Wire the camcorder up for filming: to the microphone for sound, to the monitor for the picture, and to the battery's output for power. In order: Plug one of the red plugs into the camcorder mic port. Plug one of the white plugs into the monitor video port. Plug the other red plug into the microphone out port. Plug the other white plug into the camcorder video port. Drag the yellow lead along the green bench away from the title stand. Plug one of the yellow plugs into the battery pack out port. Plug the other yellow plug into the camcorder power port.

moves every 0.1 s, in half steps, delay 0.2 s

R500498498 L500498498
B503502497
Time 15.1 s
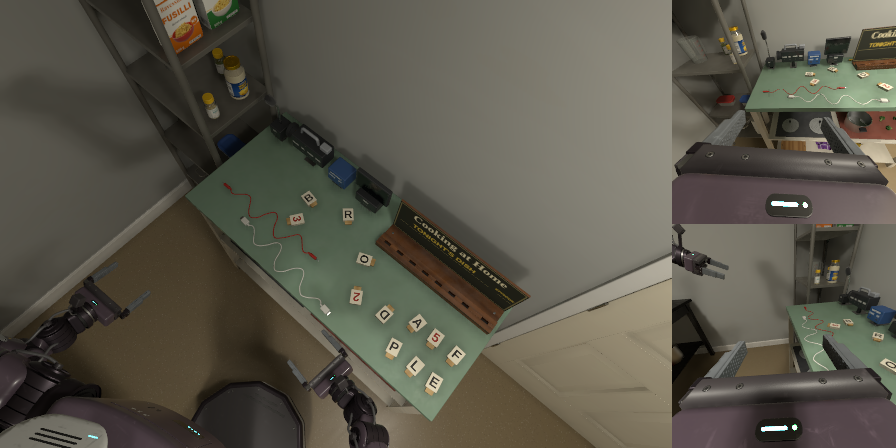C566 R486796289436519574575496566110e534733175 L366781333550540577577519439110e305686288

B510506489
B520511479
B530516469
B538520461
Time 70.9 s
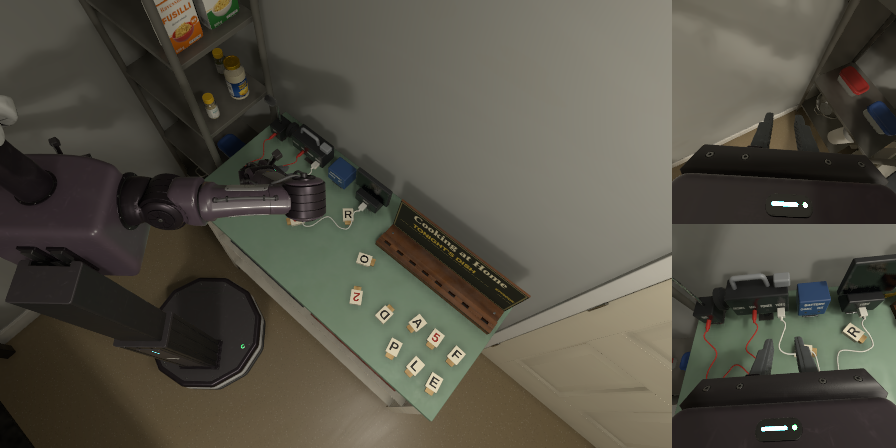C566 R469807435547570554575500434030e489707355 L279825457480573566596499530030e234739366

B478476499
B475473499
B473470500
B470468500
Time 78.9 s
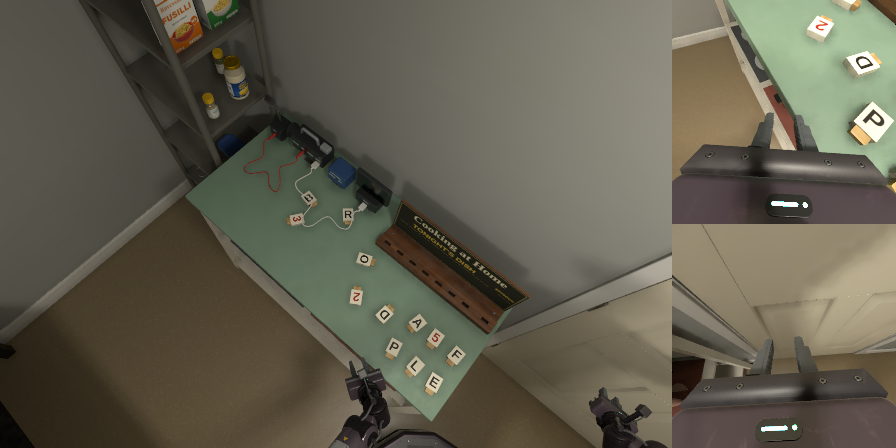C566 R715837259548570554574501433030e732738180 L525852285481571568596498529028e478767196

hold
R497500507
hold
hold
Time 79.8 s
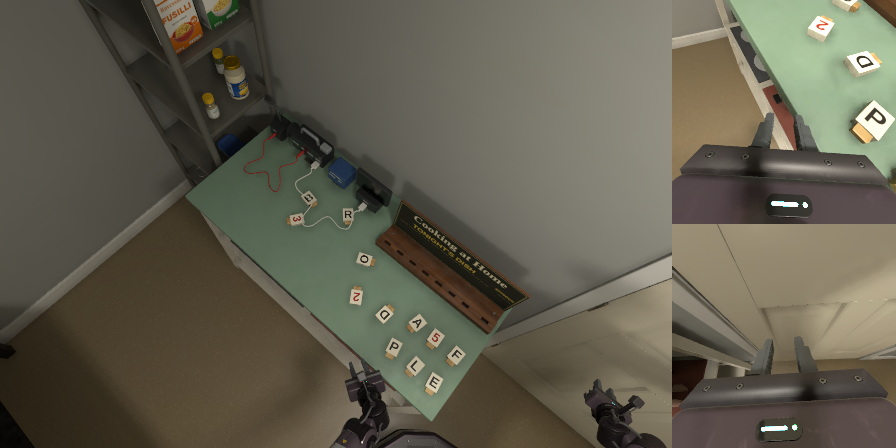C566 R714839269545569557578501437029e731750178 L525853284482570569596496529028e477769195

R466492603507478495500
R463492575510472496500
R463492545512468496500
R459492525514466496500
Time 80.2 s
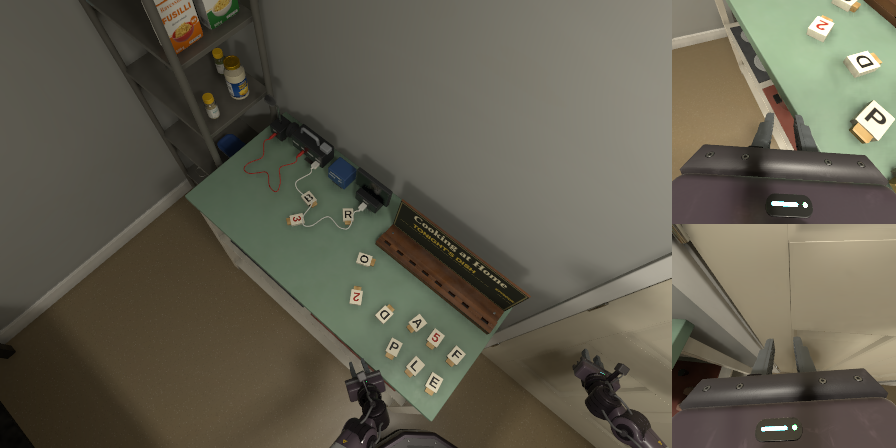C566 R708838292539564566586500449027e726770181 L525853284482570569596496529028e477769195

R456490517514464496500
R451490512514464496500
R451490512514466496500
R449490512512466498500
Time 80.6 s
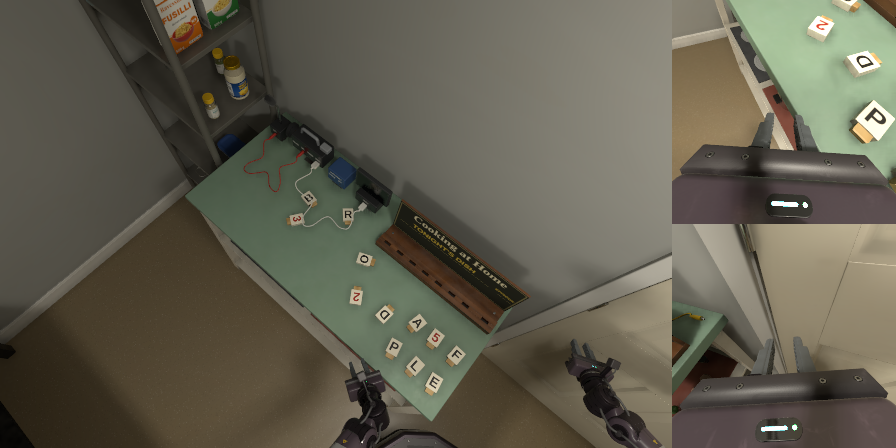C566 R700835298522556580596502472027e727768182 L525853284482570569596496529028e477769195

R452492514512466498500
R458492513512466500500
R461494512512466502500
R463494512513464504500
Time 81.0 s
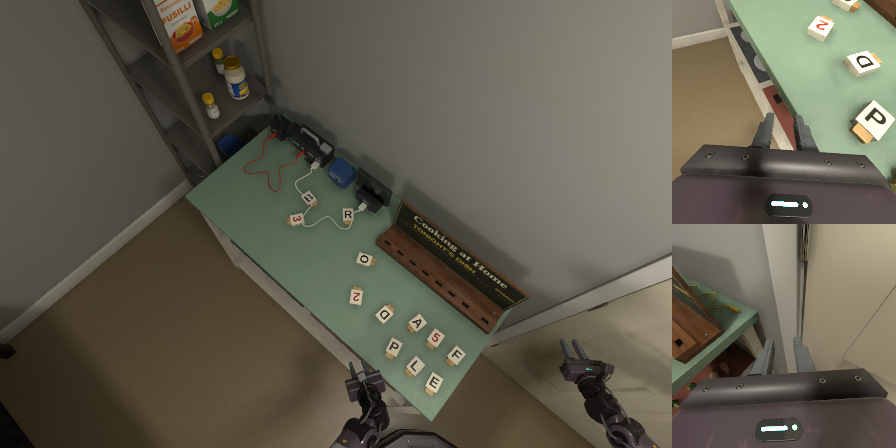C566 R689832299501547588600501498027e727766181 L525853284482570569596496529028e477769195

R463494512513464506500
R465494512513466504500
R463494512513466504500
R465496512511466504500
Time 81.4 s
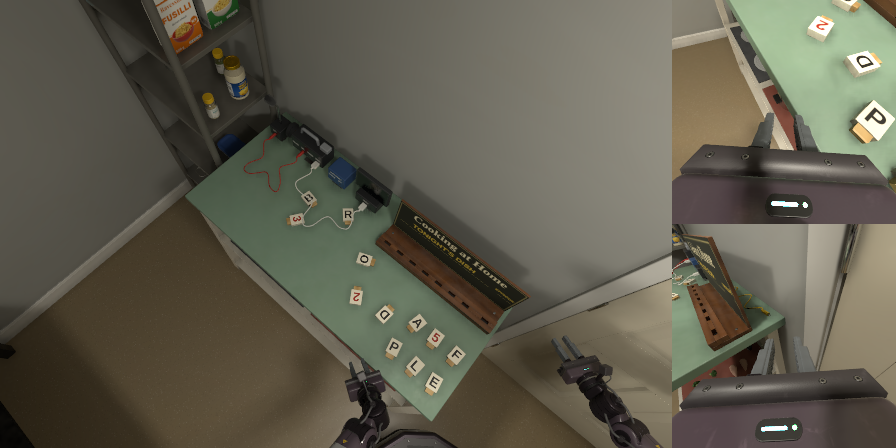C566 R682830300476538590597503525027e728765182 L525853284482570569596496529028e477769195

R470496513511466504500
R472498515513466504500
R475502518513466504500
R479512534509476503500
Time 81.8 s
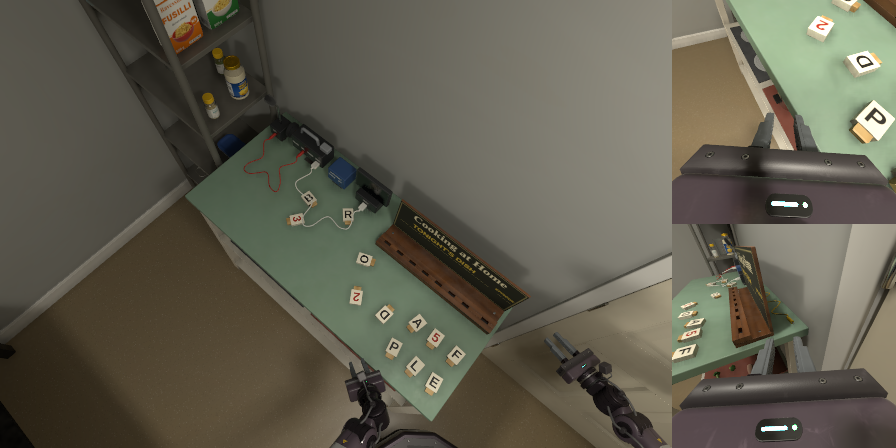C566 R675829302453528583587502549027e727768184 L525853284482570569596496529028e477769195

R484524553504486501500
R495534570
R507542578500498500500
R511546579
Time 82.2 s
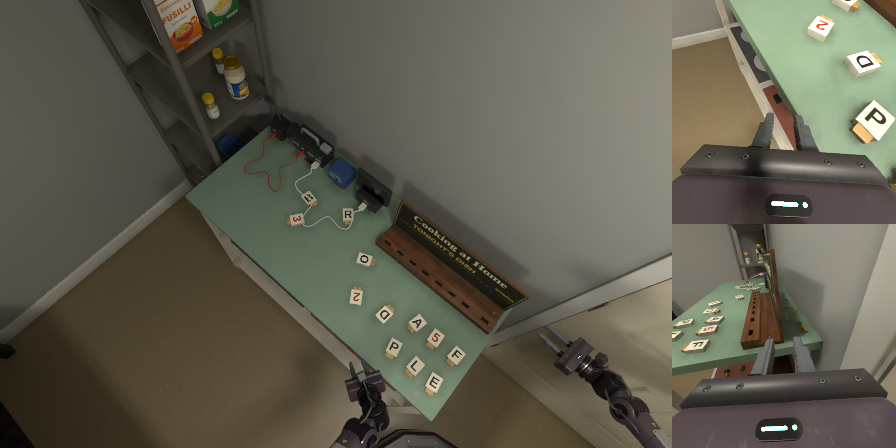C566 R670831308437521575577499564027e722776191 L525853284482570569596497529028e477769195

R510544573
R508528547
hold
R501504504
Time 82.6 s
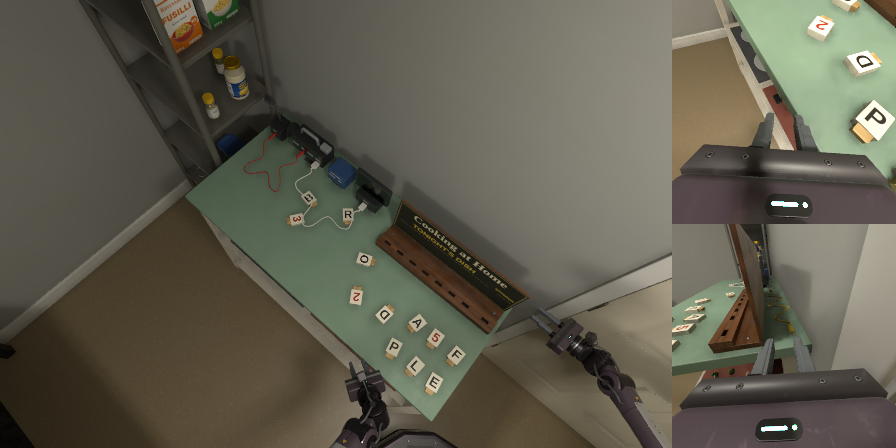C566 R672839324436520574576499565027e712784206 L525853284482570569596497529028e477769195

R501504504498500500500
hold
hold
hold
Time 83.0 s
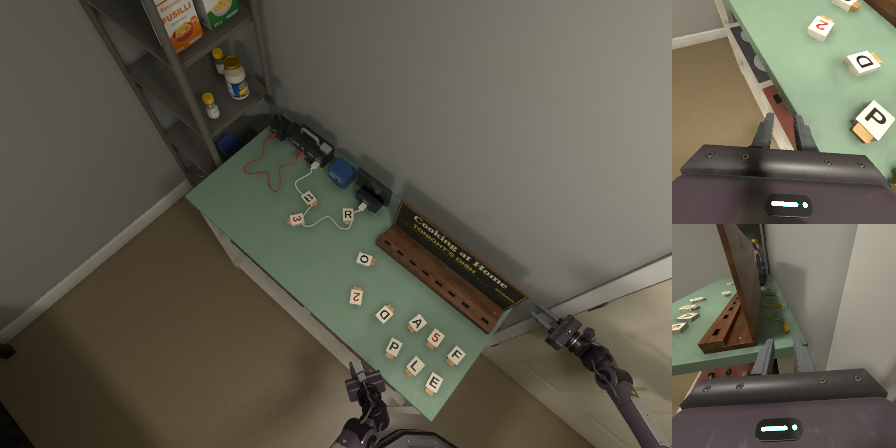C566 R673840326436520574576500565027e710784208 L525853284482570569596497529028e477769195

hold
R497504507
R498506511
R498508512
R498506511
hold
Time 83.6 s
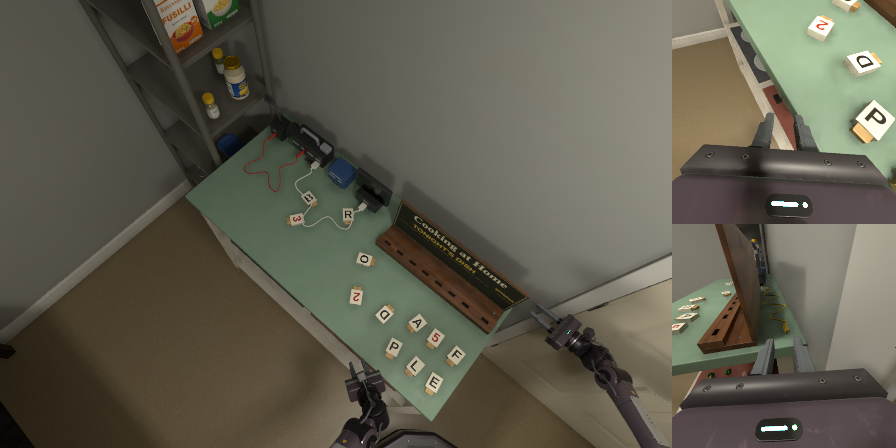C566 R673841326437520575576499565027e710784208 L525853284482570569596496529028e477769195

hold
R477508532496512501500
R456512554496524501500
R445512564496526503500
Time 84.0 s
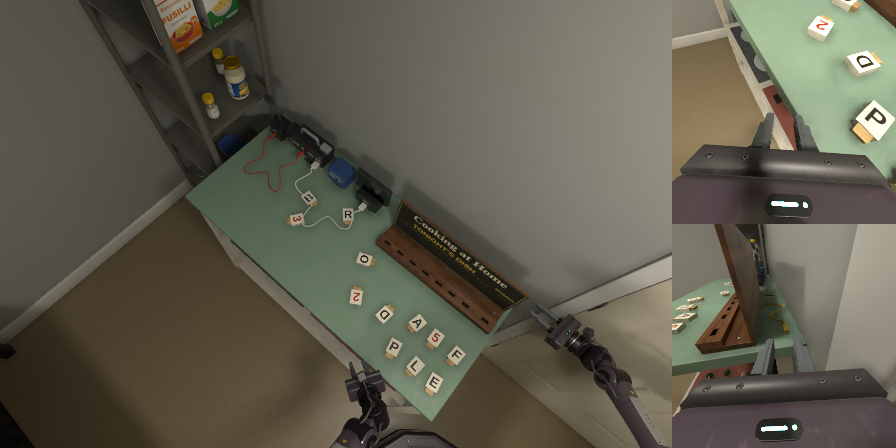C566 R673841327438521576577499563027e710784208 L525853284482570569596497529028e477769195

R451514561498524500500
R457518560498514500500
R467524558
R479528544
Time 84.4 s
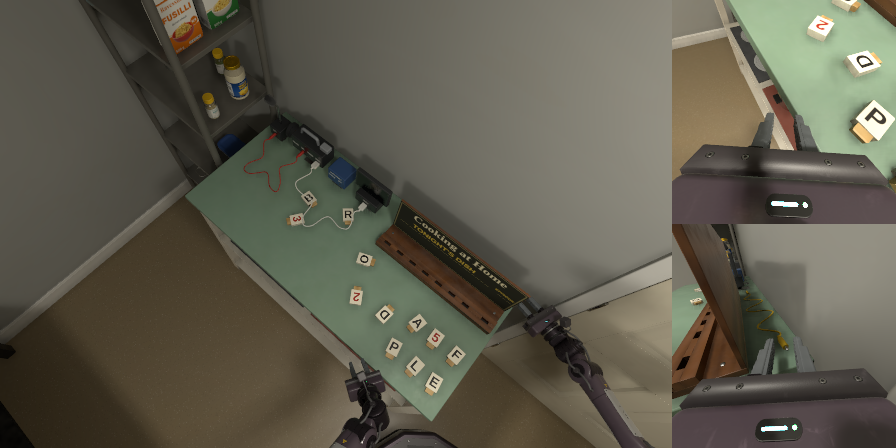C566 R662843339453521586588501548027e701790212 L525853284482570569596496529028e477769195

R488528524
R494526513
R496524511
hold
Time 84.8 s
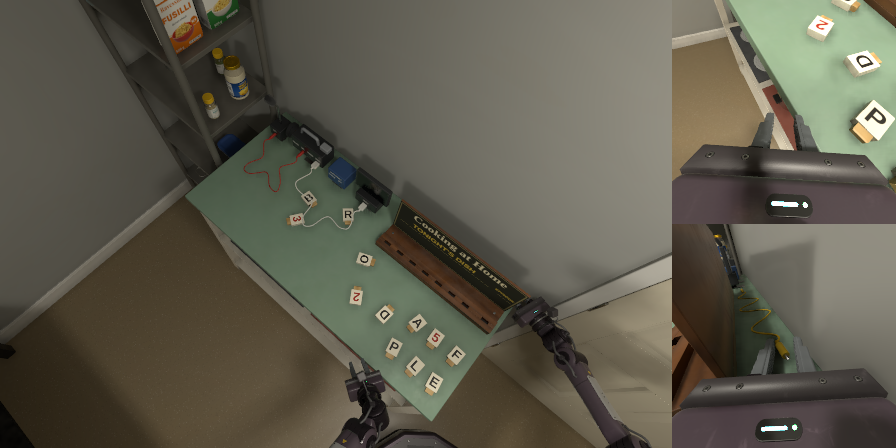C566 R658848347453521586588501548027e690791222 L525853284482570569596496528028e477769195

hold
R499508504498500500473
hold
hold
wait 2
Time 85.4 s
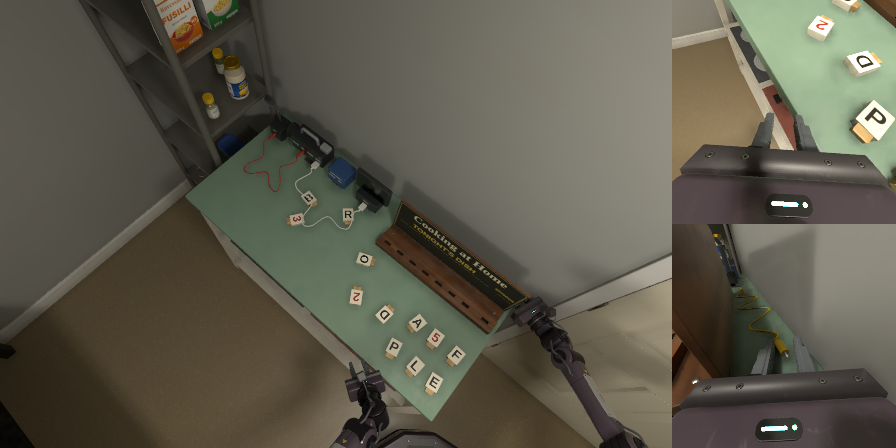C566 R658850347453521586588501548027e687792224 L525853284482570569596496529028e477769195

hold
hold
hold
R502474489 L496506499
R508438474 L491474493
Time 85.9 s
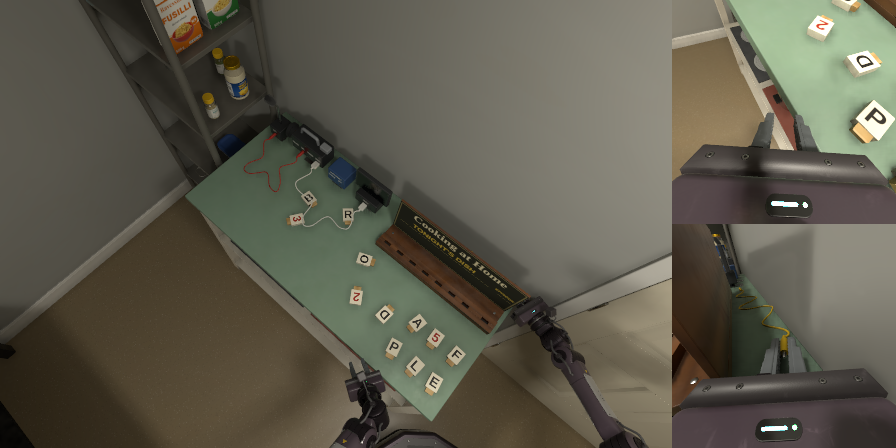C566 R658850347454521586588501547011e687792224 L525853284482570569596496529028e477769195

R515412467 L487434492
R514406461 L484424476498502502500
R512400462502498500500 L477436473500512502500
R509396466502496500500 L474454478500526502500
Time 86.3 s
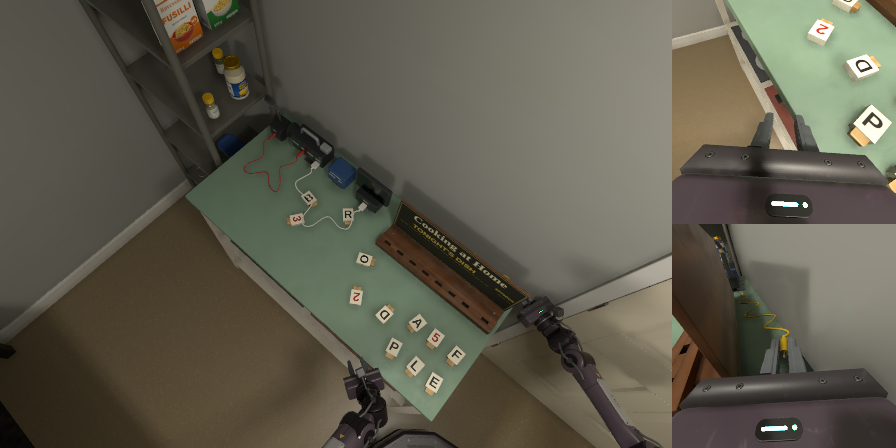C566 R660840344454523586588501547011e700790215 L523847284482572567596499528030e474763194

R506398473502494502500 L469466481500534502500
R504396477502494502500 L467472481502536502500
R504394475502494502500e535462478 L466474477502538500500
R506392473502494502500e533462478 L464472475502540502500
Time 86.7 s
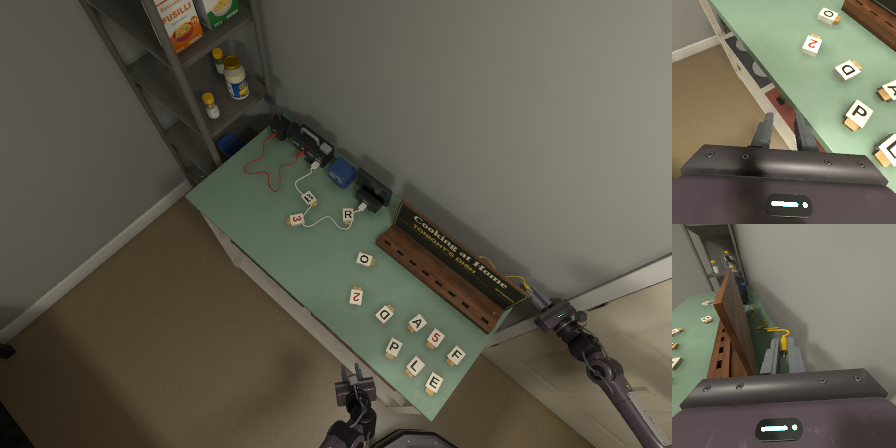C566 R662817337452522585587501549011e713781206 L517836279492572569599500512030e470744188

R505394471502494502500 L463472474502538502500
R506394473502494500500 L463474474502538502500
R506394475502494500500 L463474474502538502500
R506396473500494502500 L464474475502538500500
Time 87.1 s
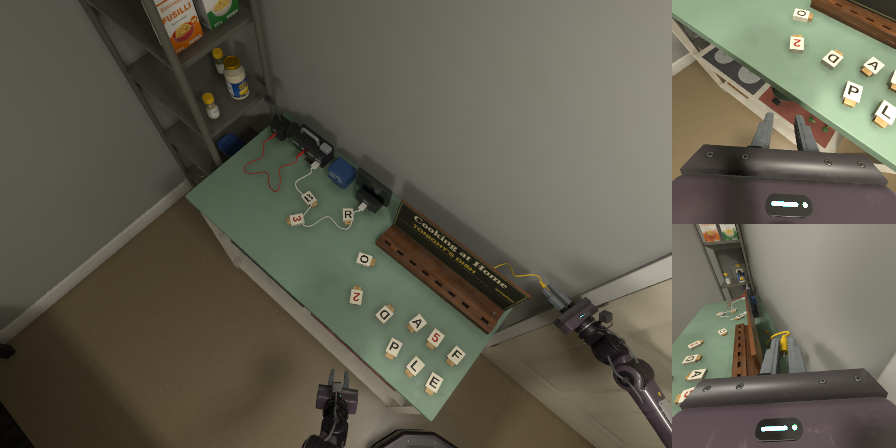C566 R663797332449520583585501552011e721772201 L510830275509571570599501486030e471724184

R506396473500494502500 L463474474502538500500
R505394471502494500500 L466476475502536502500
R505394469502494500500 L479486483502522500500
R503396467502494502500 L493494493500508500500
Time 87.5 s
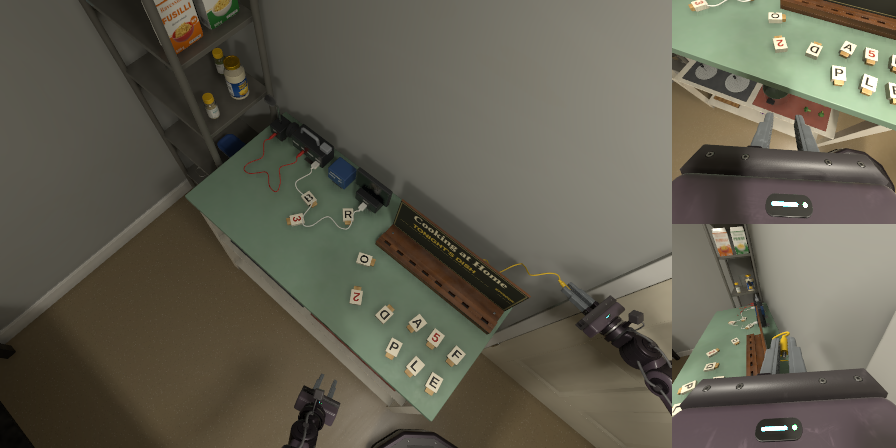C566 R664771326445519581583501556011e727761197 L501824269530570565589503455030e475712181

R498398464503494504500
R498398462503492504500
R495398458505492505500
R493398455507492505500 L502500498
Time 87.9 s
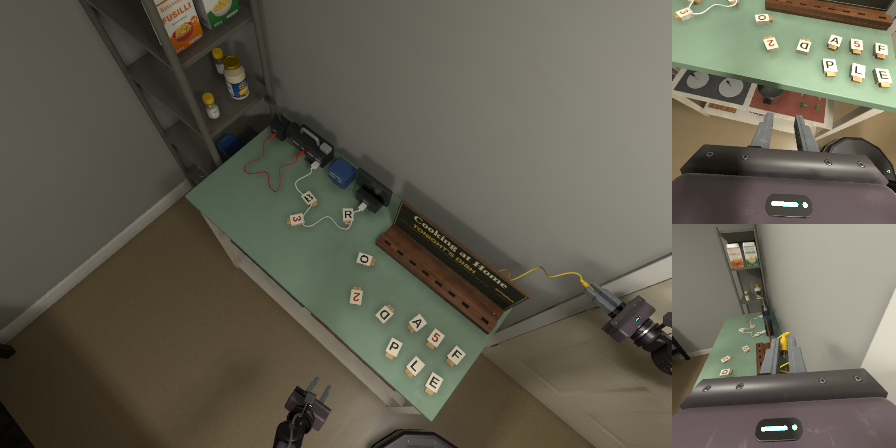C566 R664748319441518579580501560011e730753194 L498822267536570561584503446030e476710181

R486398450509490505500
R483400448509490507500
R473408446507490507500
R460416442507490507500
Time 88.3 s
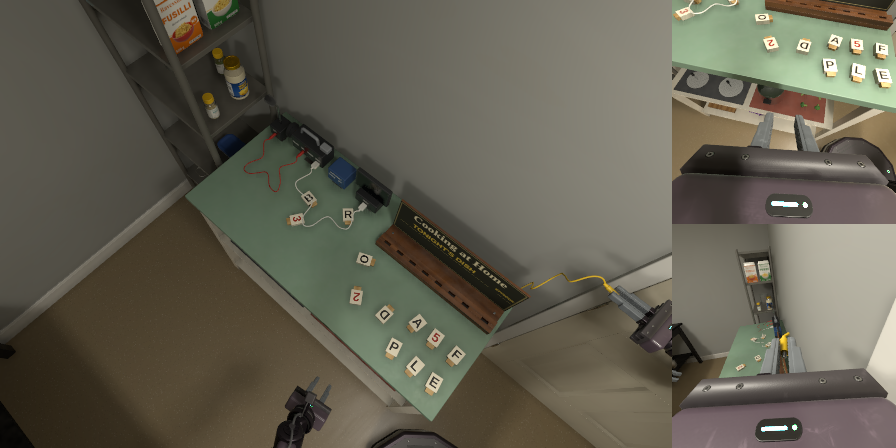C566 R662726310436512576576501565011e731747191 L498822267536570562584503447030e476710181

R443430438507490505500
R429446438505490503500
R417466440502492502500
R410482444500494500500
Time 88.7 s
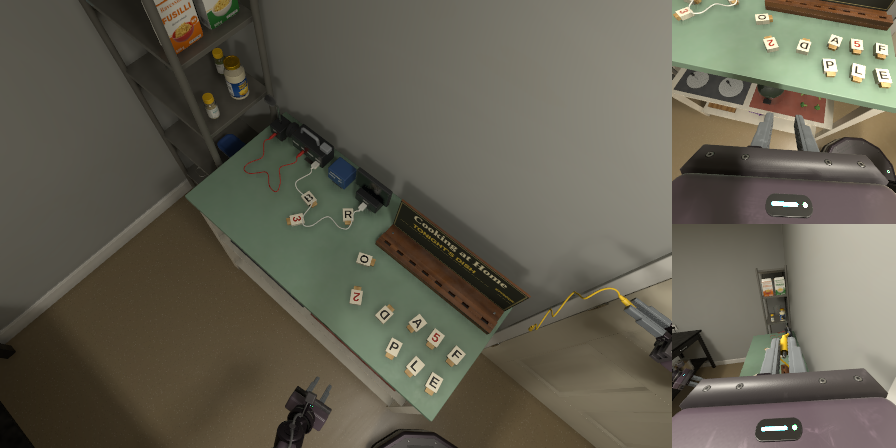C566 R654708298430505571571501570011e731744190 L498822267536570562585503447030e476710181

R404492447500494500500
R404498447500492500500
R404500447500492500500
R411500450500494500500
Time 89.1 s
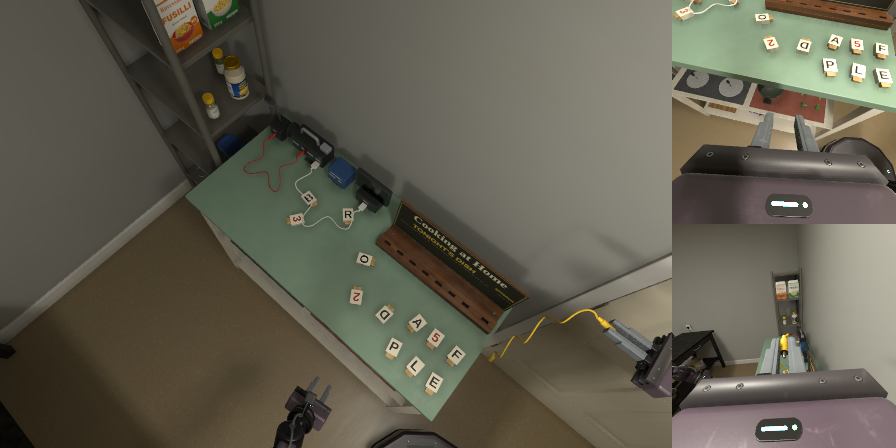C566 R634703286426505567568501574011e729747199 L498822267536570562585503447030e476710181

R446498468
R484498486
hold
R508500497
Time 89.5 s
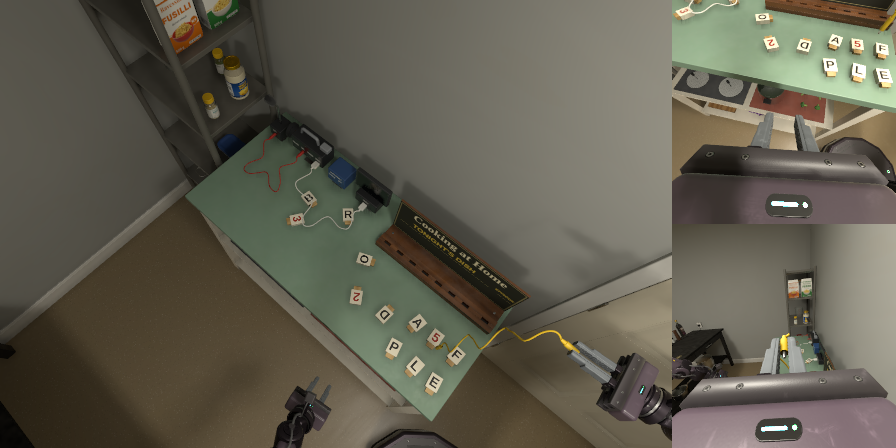C566 R616703276424505564565501576011e724747212 L498822267536570562585503447030e476710181

hold
hold
R501498496
R503496493
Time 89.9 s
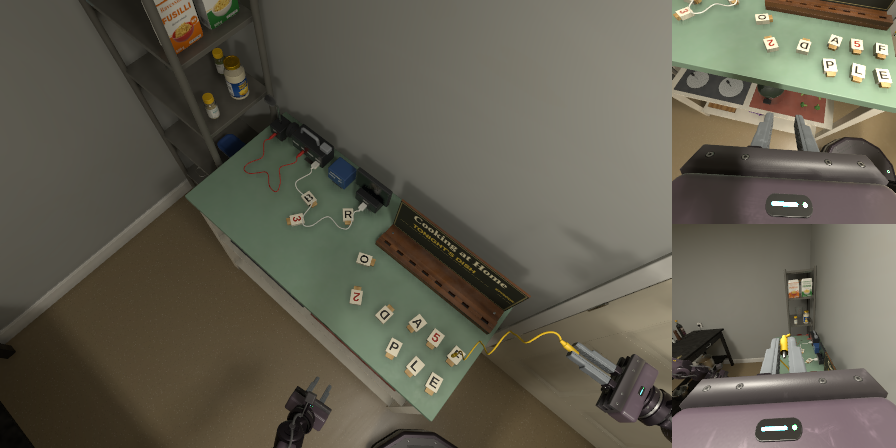C566 R616703276424505564564501577011e724747212 L498822267536570562585503447030e476710181

R505496491
R505496493
hold
hold
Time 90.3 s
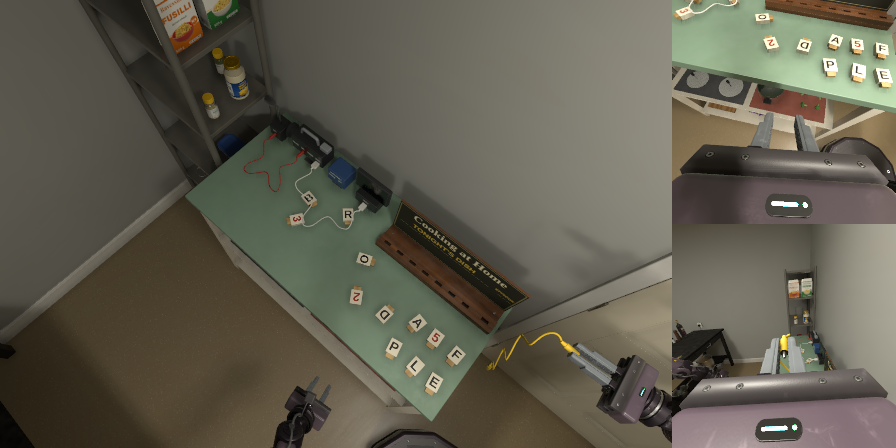C566 R616703275424505564564501577011e724746212 L498822267536570562585503447030e476710181

hold
hold
hold
hold
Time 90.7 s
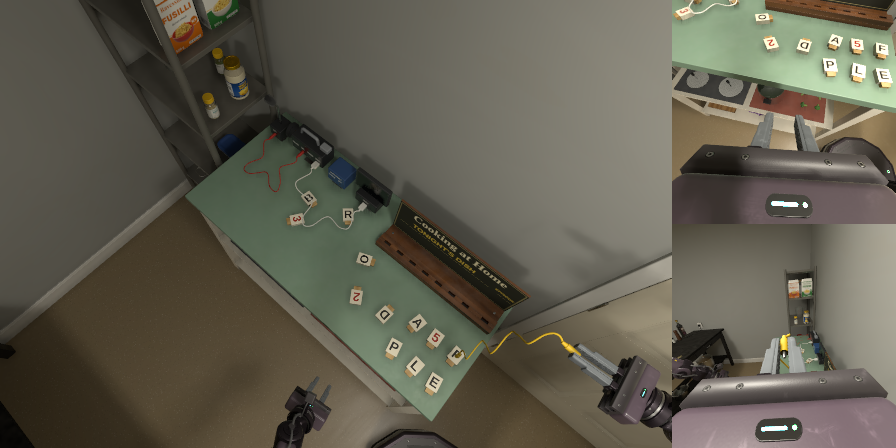C566 R617702275424505564564501577011e724746212 L498822267536570562585503447030e476710181

hold
hold
hold
hold
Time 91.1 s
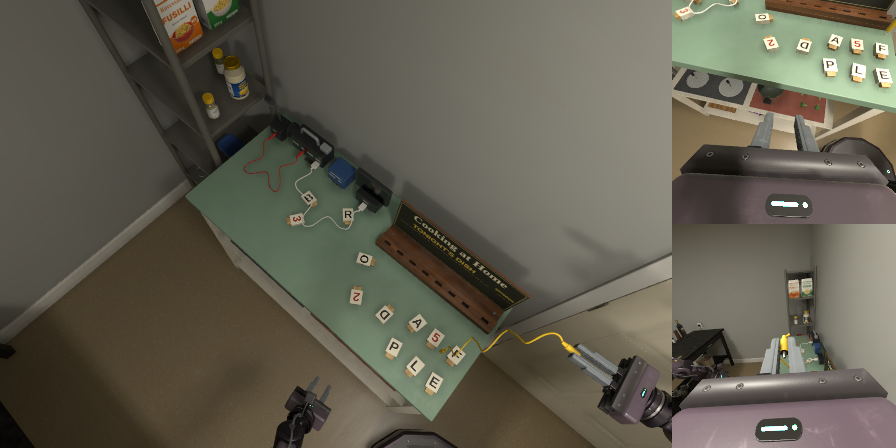C566 R617702275424505564564501577011e724746212 L498822267536570562585503447030e476710181

hold
hold
hold
hold
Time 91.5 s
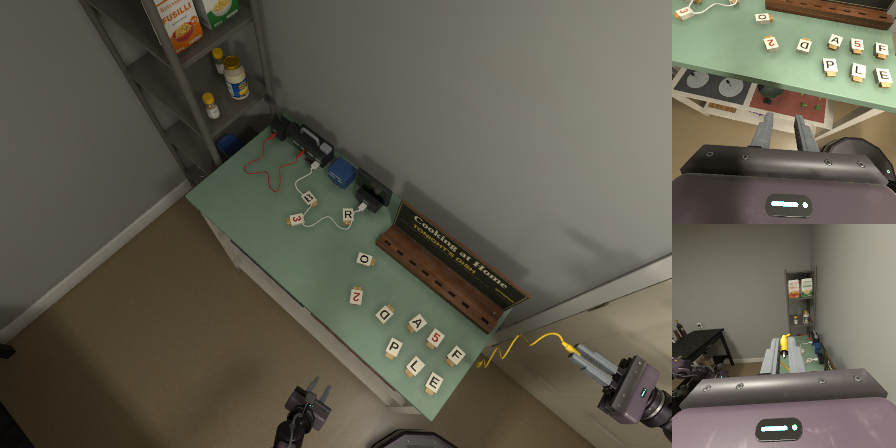C566 R617702275424505564564501577011e724746212 L498822267536570562585503447030e476710181

hold
hold
hold
hold
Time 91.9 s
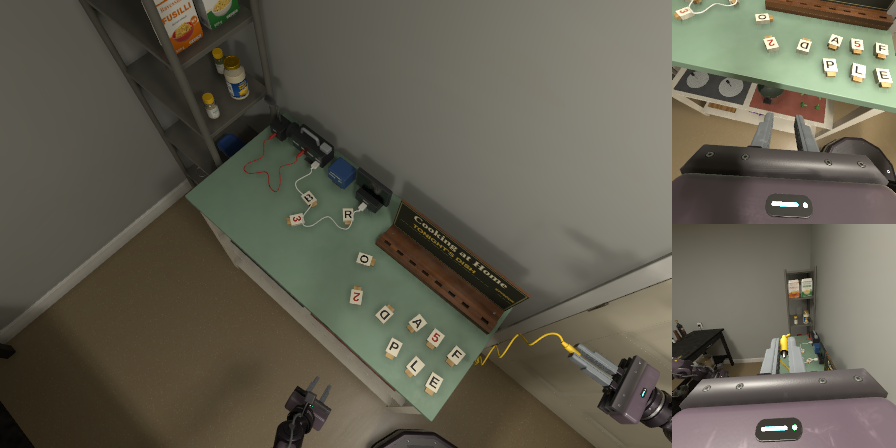C566 R617702275424505564564501577011e724746212 L498822267536570562585503447030e476710181

hold
hold
hold
hold
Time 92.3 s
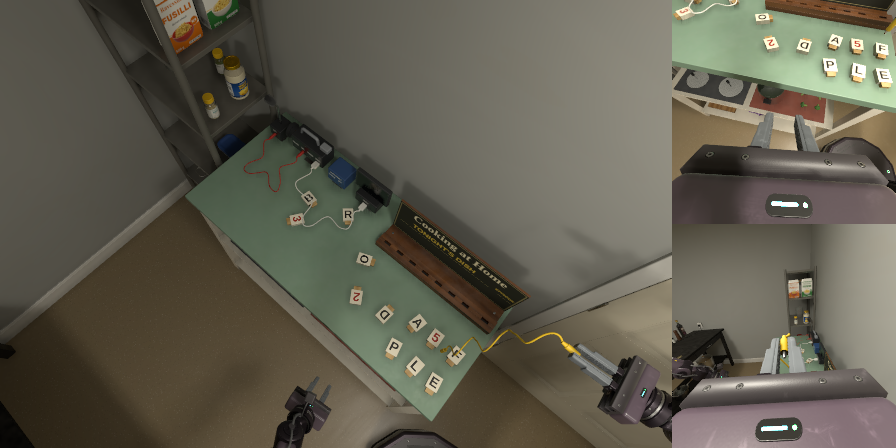C566 R617702275424505564564501577011e724746212 L498822267536570562585503447030e476710181

hold
hold
hold
hold
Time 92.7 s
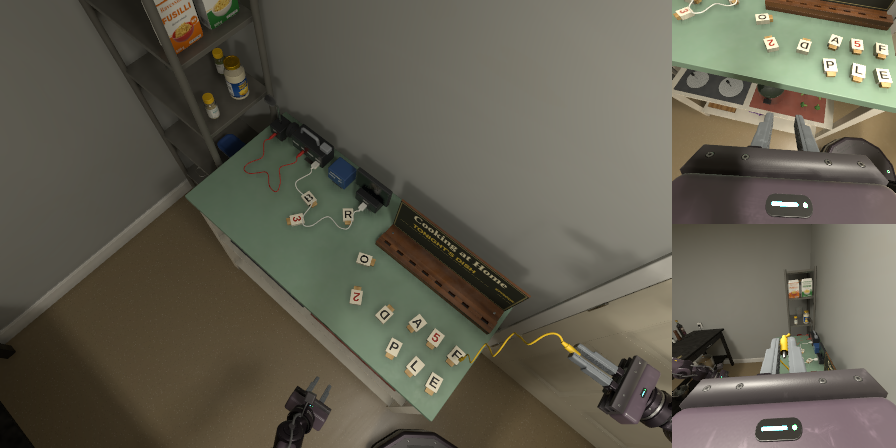C566 R617702275424505564564501577011e724746212 L498822267536570562585503447030e476710181

hold
hold
hold
hold
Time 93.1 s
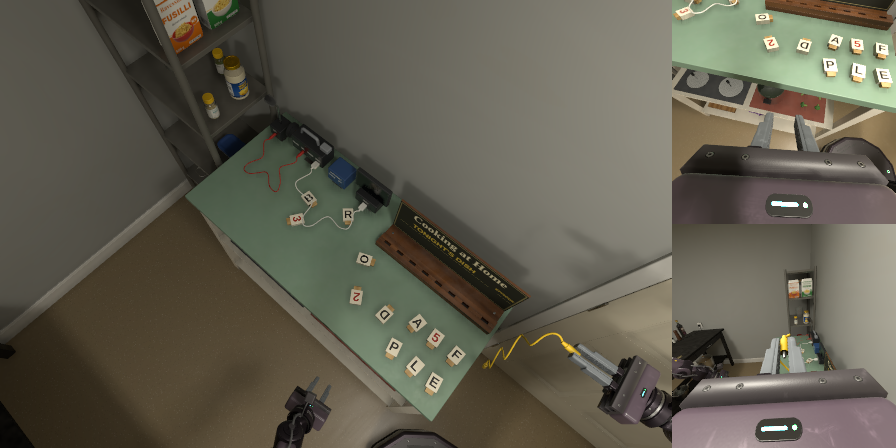C566 R617702275424505564564501577011e724746212 L498822267536570562585503447030e476710181

hold
hold
hold
hold
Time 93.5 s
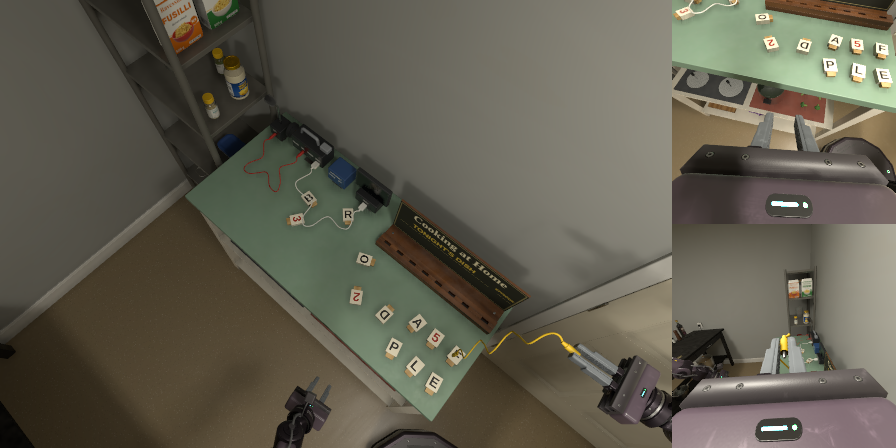C566 R617702275424505564564501577011e724746212 L498822267536570562585503447030e476710181

hold
hold
hold
hold
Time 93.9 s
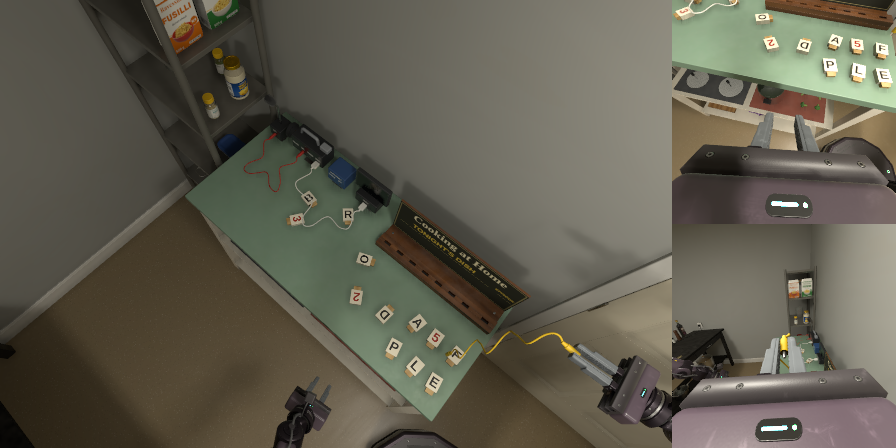C566 R617702275424505564564501577011e724746212 L498822267536570562585503447030e476710181

hold
hold
hold
hold
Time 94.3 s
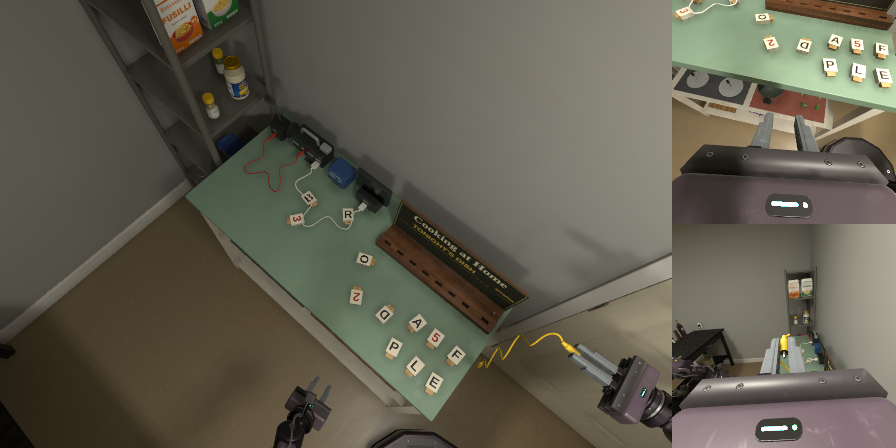C566 R617702275424505564564501577011e724746212 L498822267536570562585503447030e476710181

hold
hold
hold
hold
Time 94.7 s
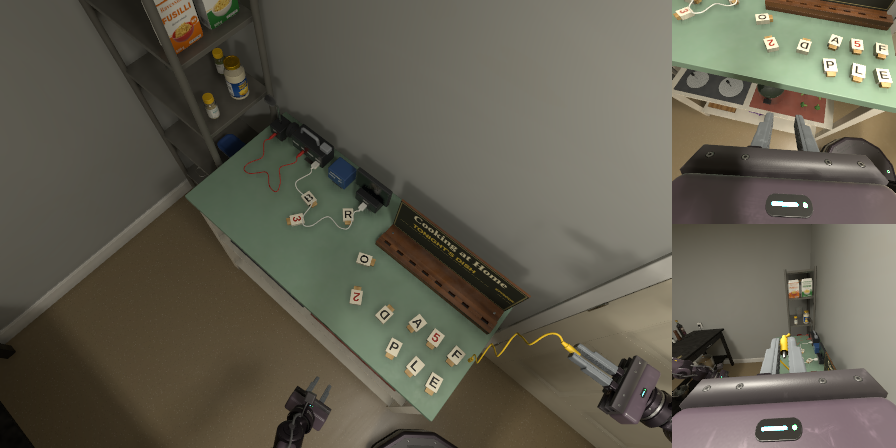C566 R617702275424505564564501577011e724746212 L498822267536570562585503447030e476710181

hold
hold
hold
hold
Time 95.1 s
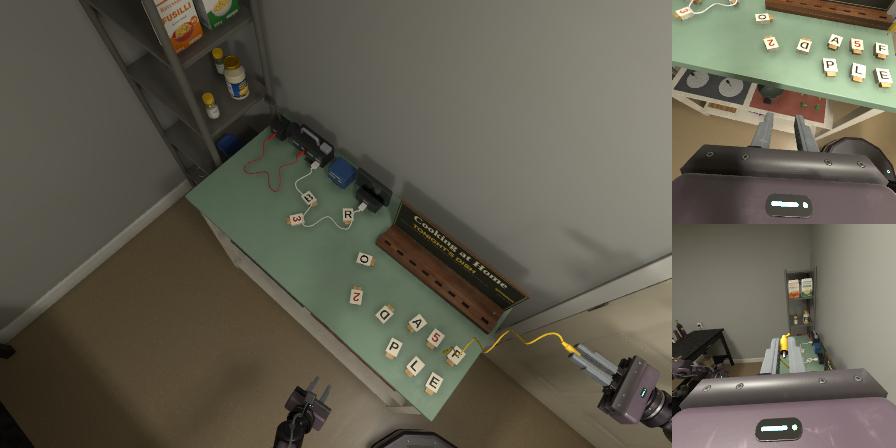C566 R617702275424505564564501577011e724746212 L498822267536570562585503447030e476710181

hold
hold
hold
hold
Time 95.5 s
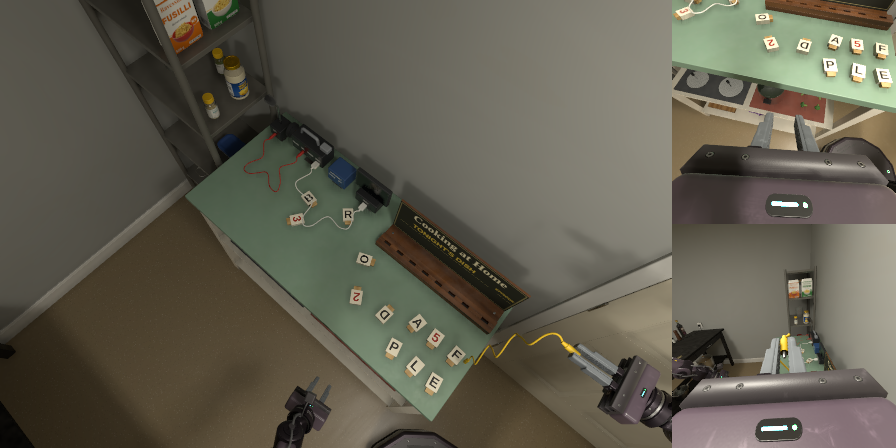C566 R617702275424505564564501577011e724746212 L498822267536570562585503447030e476710181

hold
hold
hold
hold
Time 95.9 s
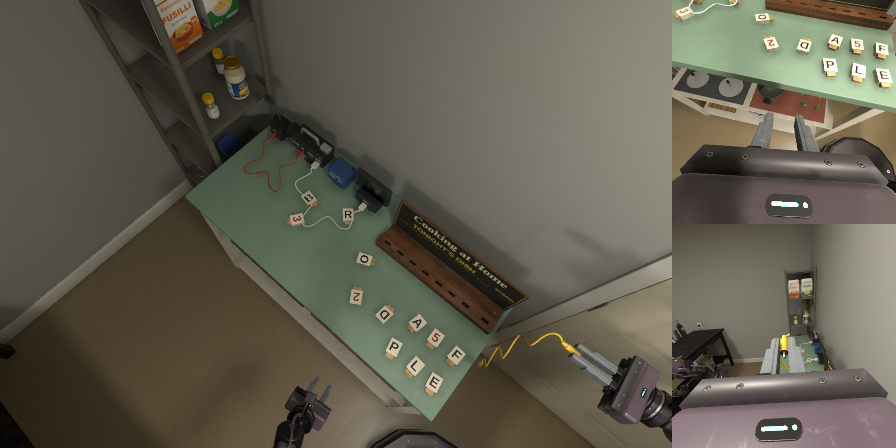C566 R617702275424505564564501577011e724746212 L498822267536570562585503447030e476710181

hold
hold
hold
hold
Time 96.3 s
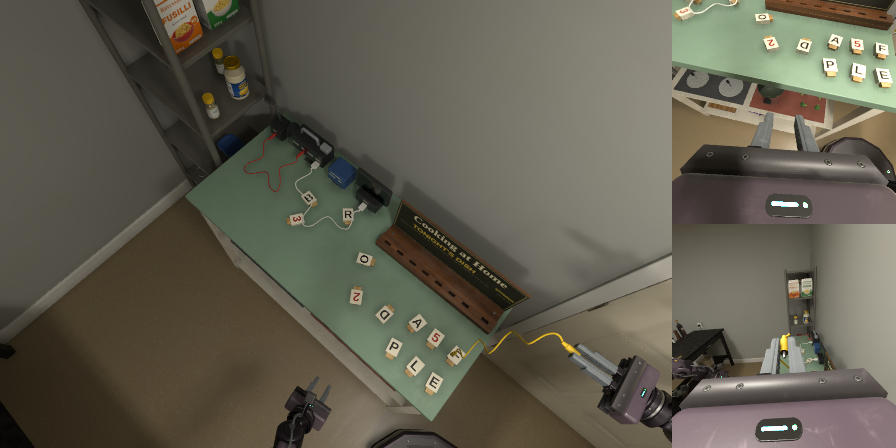C566 R617702275424505564564501577011e724746212 L498822267536570562585503447030e476710181

hold
hold
hold
hold
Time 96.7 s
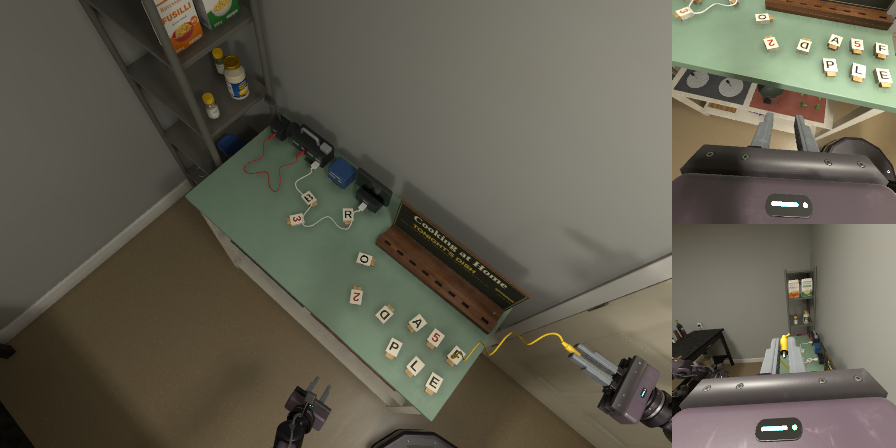C566 R617702275424505564564501577011e724746212 L498822267536570562585503447030e476710181

hold
hold
hold
hold
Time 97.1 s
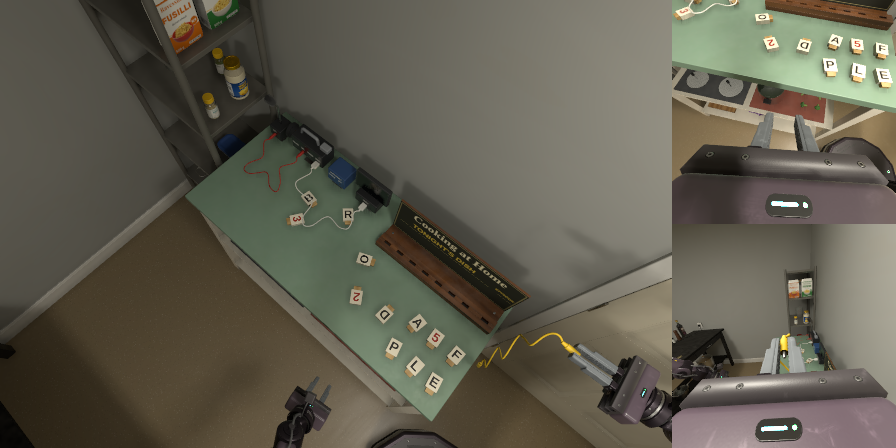C566 R617702275424505564564501577011e724746212 L498822267536570562585503447030e476710181

hold
hold
hold
hold
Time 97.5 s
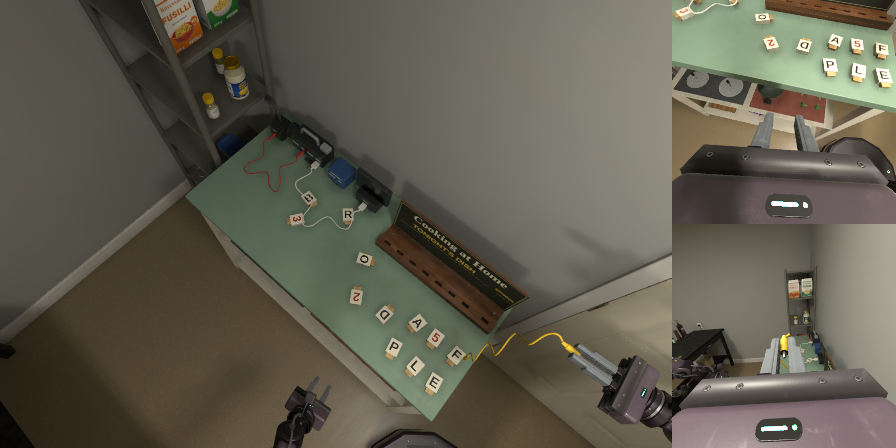C566 R617702275424505564564501577011e724746212 L498822267536570562585503447030e476710181

hold
hold
B500503500
B499510498
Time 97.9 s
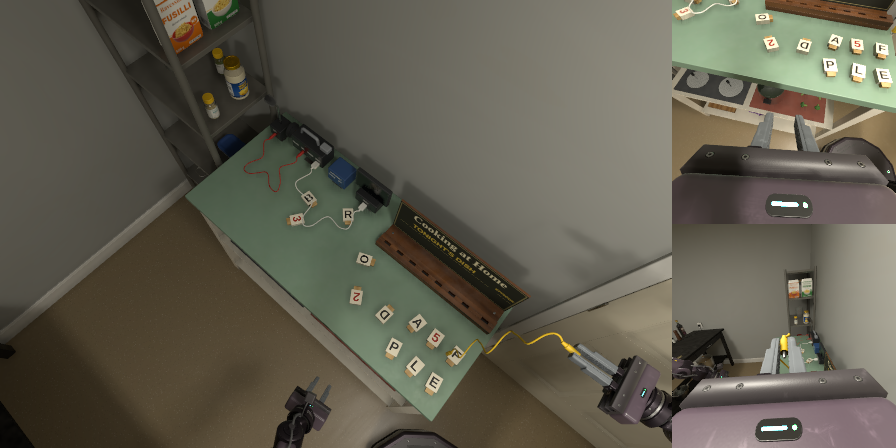C566 R617702275424505564564501577011e724746212 L498822267536570562585503447030e476710181

B498521495
B498533491
B498543489
B497550488
